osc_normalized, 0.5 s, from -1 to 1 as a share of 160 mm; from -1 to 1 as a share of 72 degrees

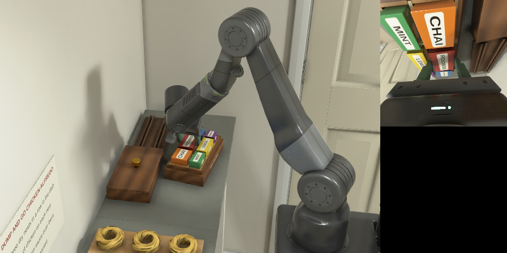R 468 -335 83, -8 -45 -89, 98 -18 0, 54. Base. Camera 236 1139 1051, 13 -84 -52, -99 -16 0

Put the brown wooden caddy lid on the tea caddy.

[0.314, 0.324, 0.193, 0.014, -0.003, 0.209, 0.07, 0.000, 0.000, 0.000]
